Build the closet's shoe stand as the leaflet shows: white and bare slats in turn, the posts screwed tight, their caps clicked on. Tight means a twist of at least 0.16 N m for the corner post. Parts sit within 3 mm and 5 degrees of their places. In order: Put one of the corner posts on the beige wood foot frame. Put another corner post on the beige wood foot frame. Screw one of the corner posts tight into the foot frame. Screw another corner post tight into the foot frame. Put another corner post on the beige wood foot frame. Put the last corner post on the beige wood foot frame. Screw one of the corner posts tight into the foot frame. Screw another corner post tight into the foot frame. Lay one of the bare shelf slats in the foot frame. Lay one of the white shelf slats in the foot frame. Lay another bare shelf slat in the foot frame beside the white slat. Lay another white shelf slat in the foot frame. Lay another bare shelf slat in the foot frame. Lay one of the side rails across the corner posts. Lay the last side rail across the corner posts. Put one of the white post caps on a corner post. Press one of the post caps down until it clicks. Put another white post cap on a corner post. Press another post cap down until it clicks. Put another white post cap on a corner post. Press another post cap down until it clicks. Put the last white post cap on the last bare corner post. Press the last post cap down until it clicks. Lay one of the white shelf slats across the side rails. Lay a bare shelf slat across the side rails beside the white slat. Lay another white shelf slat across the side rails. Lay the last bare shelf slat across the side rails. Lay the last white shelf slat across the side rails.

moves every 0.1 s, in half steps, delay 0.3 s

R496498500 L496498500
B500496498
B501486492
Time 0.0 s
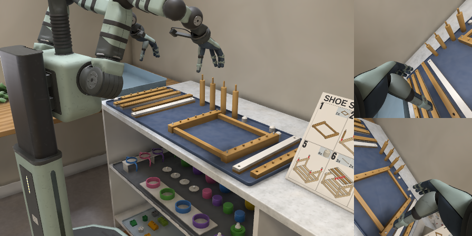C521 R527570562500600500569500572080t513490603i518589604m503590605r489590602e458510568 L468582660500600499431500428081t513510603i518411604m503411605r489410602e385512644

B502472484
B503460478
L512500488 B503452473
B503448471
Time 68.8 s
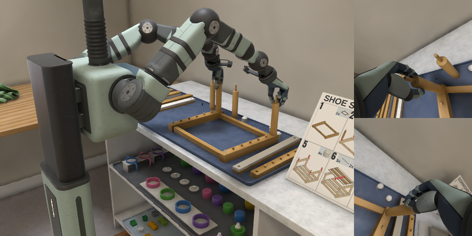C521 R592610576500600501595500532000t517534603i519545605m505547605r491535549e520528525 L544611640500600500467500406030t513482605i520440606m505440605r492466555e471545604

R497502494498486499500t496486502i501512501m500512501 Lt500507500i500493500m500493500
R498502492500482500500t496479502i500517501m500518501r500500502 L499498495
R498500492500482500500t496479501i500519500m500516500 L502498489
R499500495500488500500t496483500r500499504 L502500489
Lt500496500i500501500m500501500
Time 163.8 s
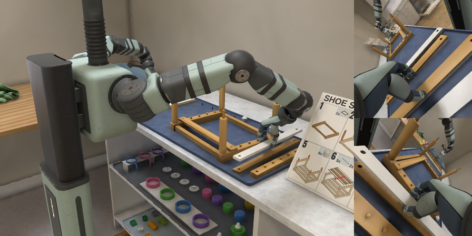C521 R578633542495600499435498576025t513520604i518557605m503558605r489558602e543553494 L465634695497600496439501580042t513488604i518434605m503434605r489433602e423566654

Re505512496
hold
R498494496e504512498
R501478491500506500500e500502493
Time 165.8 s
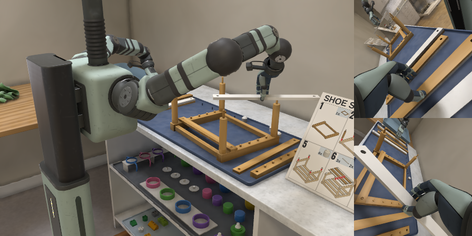C521 R566591550496600501511500599025t513520604i518557605m503558605r489558602e528540467 L465634695497600496439501580042t513488604i518434605m503434605r489433602e424566654

R431500567500538500500
R433500568500538500500
R433504568500538500500
R436516562500538500500e489462591
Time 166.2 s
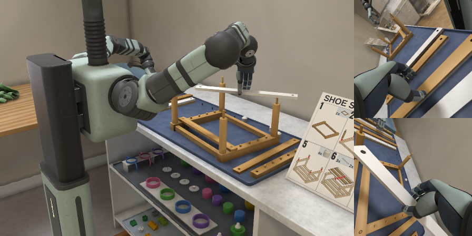C521 R552591564496600502536500593025t513520604i518557605m503558605r489558602e527533474 L465634695497600496439501580042t513488604i518434605m503434605r489433602e424566654

R445534556500538500500
R456560544500536500500t500518495i500491498m500495498
R466582531500534500500
R481598517502530501500
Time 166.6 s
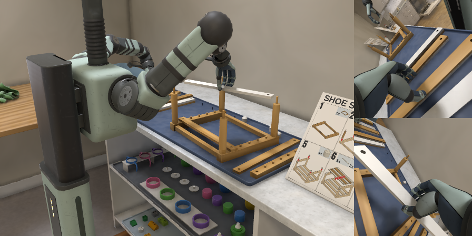C521 R537595580496600503563500578025t513520604i518557605m503558605r489558602e524525493 L464634695497600496439501580042t513488604i518434605m503434605r489433602e424566654

R494602503502524501500
R499602497500520500500
R500594496500516500500
R499572497501512498500
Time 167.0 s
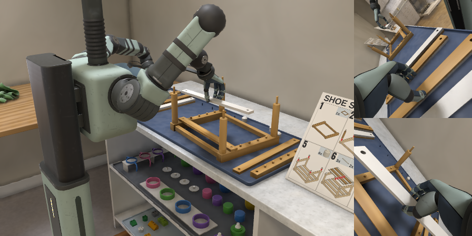C521 R532615585496600504579501562025t512520604i518558605m503558605r489558602e524527513 L464634695497600496439501580042t513488604i518434605m503434605r489433602e424566654

R499548497501510498500
R500522496
hold
hold
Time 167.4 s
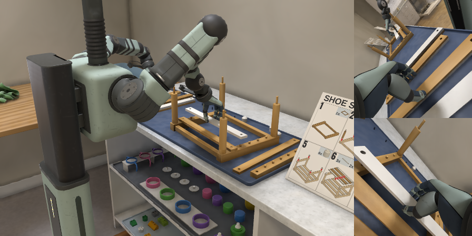C521 R532631585497600504584500554025t512520604i518558605m503558605r489558602e526535526 L465634695497600496439501580042t513488604i518434605m503434605r489433602e423566654

R499498497
hold
hold
hold
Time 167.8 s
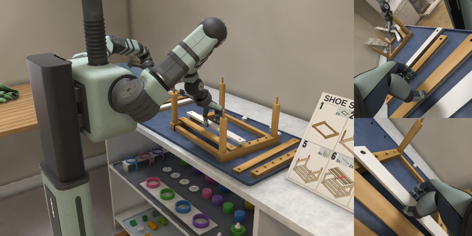C521 R532633585497600504585500553025t512520604i518558605m503558605r489558602e527535526 L464634695497600496439501580042t513488604i518434605m503434605r489433602e423566654

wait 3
R500500496
hold
R500498496
hold
hold
R501500498
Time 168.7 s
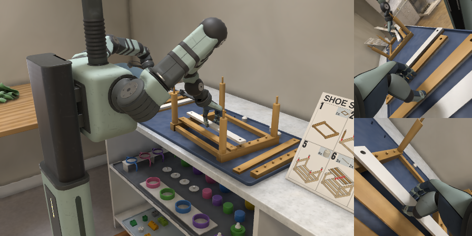C521 R532633585497600504585500553025t512520604i518558605m503558605r489558602e527535526 L464634695497600496439501580042t513488604i518434605m503434605r489433602e423566654

R501504498
R500508500502498501500
R500508500
R501504498
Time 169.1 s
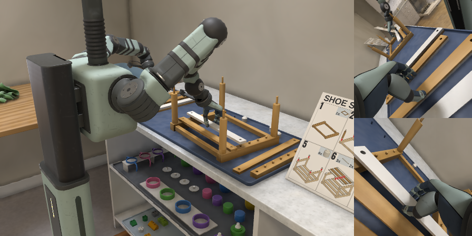C521 R532633585497600504585500553025t512520604i518558605m503558605r489558602e527535526 L464634695497600496439501580042t513488604i518434605m503434605r489433602e423566654

R499502497
R498504496
R499506497
R499508497
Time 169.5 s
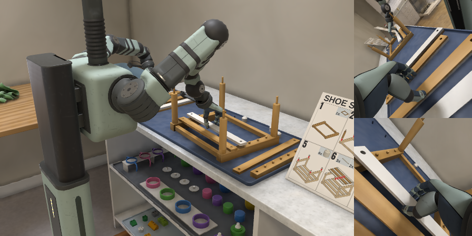C521 R533635585497600505584500554025t512520604i518558605m503558605r489558602e528537526 L464634695497600496439501580042t513488604i518434605m503434605r489433602e423566654

R499508497
R499508497
R499506497
hold
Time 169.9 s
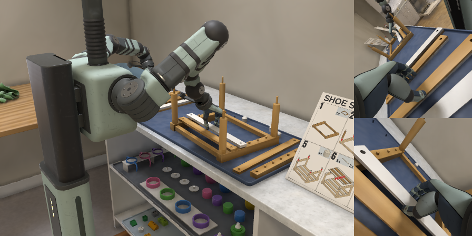C521 R532637585496600505584500554025t512520604i518558605m503558605r489558602e528538527 L464634695497600496439501580042t513488604i518434605m503434605r489433602e423566654

hold
hold
Rt500509498i499495499m500498499r500499500 L496518495
Rt500499500i500499500m500499500r500499500 L493538496t500498500i500502500m500502500r500502500
R501498498i500501500m500501500r500501500 L493544496499498502500t500494500i500505500m500505500r500505500
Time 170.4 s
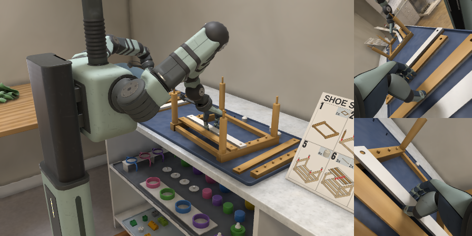C521 R532638585496600505584500554025t512520604i518558605m503558605r489558602e528538528 L464634695497600496439501580042t513488604i518434605m503434605r489433602e423566654

Rt500499500 L498538496t500491500i500508500m500509500r500509500
Ri500501500m500501500r500502500 L499522495t500489500i500510500m500510500r500510500
Rt500499500i500502500m500502500r500502500 Lt500499500i500501500m500501500r500506500
R501496498t500498500m500501500r500502500 Lt500495498i500501499m501500499r500501500
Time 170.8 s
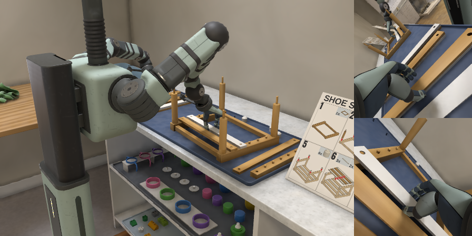C521 R533638585496600505584500554028t512519605i518559606m503559605r489559602e528538527 L463642695496600496439501579035t513485605i518437605m503437605r489437602e424572655

R502494497500498500500 Lt501489497i499504499m501501499r500502499
R506478490501494498500t499498500 Lt501486497i499506499m500503499r500503499
R513458477501490498500
R523436465500486500500i500501500 Lt501487497i500508498m500505499
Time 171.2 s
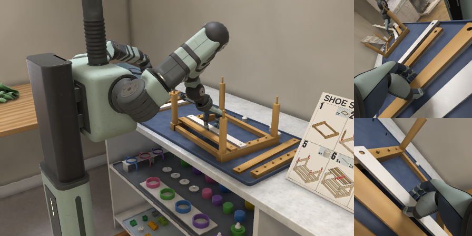C521 R533637585496600505584500554030t513517605i518560606m503560605r489561602e528538527 L463644695496600496439501579028t513481604i518441605m503441605r489442603e424572655

R528420456500482500500t500501500m500501500 Lr501504499
R533416450500478500500
R536416445500474500500
R542422439500472500500
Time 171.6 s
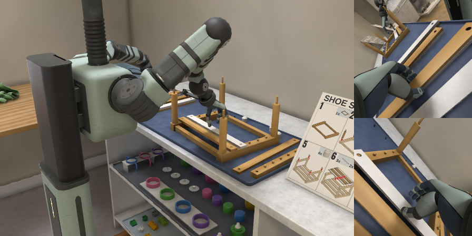C521 R537627580497600505579500561032t512516605i518561606m503560605r489561602e529531510 L463644695496600496439501579026t513480604i518442605m503442605r489442602e424572655

R547434430500468500500t500499500i500501500m500502500r500502500 L499494497
R553444424498464499500t500495500i500505500m500505500r500505500 L499476497
R555454421499464497500r500505500 L500456496
R555468421499464497500e496556415 L499450495
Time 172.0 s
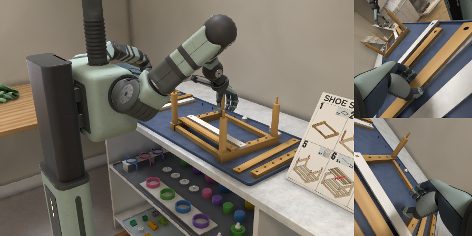C521 R546609568497600504566499575032t512517605i518562606m503561605r489561602e528532481 L463644695496600496439501579026t514480604i518442605m503442605r490443602e424573655

R556478419499462497500e506568434 L498458496
R559488418499462497500e508568449 L498474499t499486497
R558496420499462497500e506550469
R555500421499462497500e506534485
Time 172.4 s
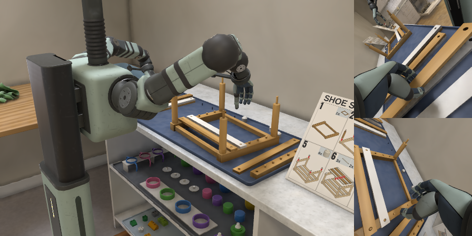C521 R560600549498600503539498592041t512512605i518566606m503566605r489567602e527544460 L463634695496600496439501579026t514480604i518442605m503442605r490443602e423566654

R555500421499462497500e506512501
R556502419499462497500e507492516 L498498496
R556504419498464496500
R554510423498464496500
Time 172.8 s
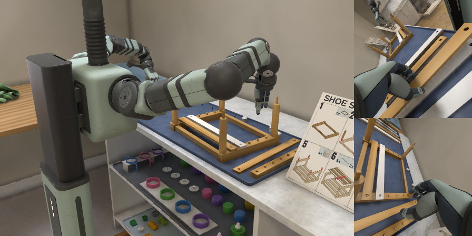C521 R573600531498600502512498599041t512512605i518566606m503566605r489567602e528553455 L464634695496600496439501579026t513480604i518442605m503442605r490443602e423566654

R549516431499468497500
R532520452499478497500
R516524472499486497500
R505516487
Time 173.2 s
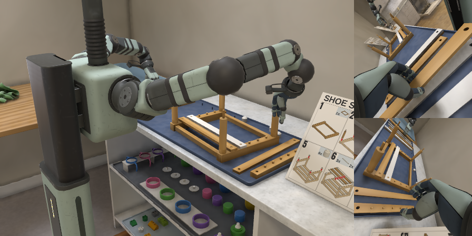C521 R584601516499600501488499599041t512512605i518566606m503566605r489567602e531547463 L464633695496600496439501579026t513480605i518442605m503442605r490443602e423565654

hold
hold
hold
hold
